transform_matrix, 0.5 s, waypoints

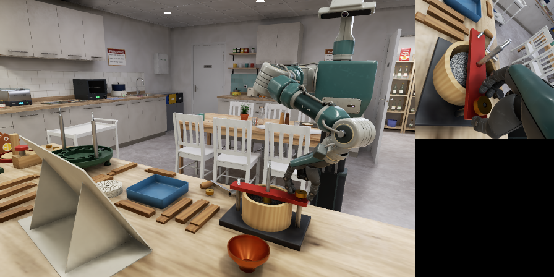R 535 -23 129, -8 -1 -100, -36 -93 4, 39, tips 14 20 124, 24 74 125, 7 74 125, -10 40 66, -21 39 59. Base. Camera 1244 94 447, -84 -50 -24, -51 86 1
matrix: 0.930 -0.359 -0.080 0.535 -0.361 -0.932 -0.013 -0.023 -0.070 0.041 -0.997 0.129; gripper: 0.039; thumb: 0.014 0.020 0.124; index: 0.024 0.074 0.125; middle: 0.007 0.074 0.125; ring: -0.010 0.040 0.066; little: -0.021 0.039 0.059
base: 0.000 0.000 0.000

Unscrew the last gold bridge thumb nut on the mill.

matrix: 0.930 -0.358 -0.080 0.535 -0.360 -0.933 -0.014 -0.023 -0.069 0.042 -0.997 0.130; gripper: 0.029; thumb: 0.015 0.025 0.124; index: 0.024 0.066 0.125; middle: 0.007 0.069 0.125
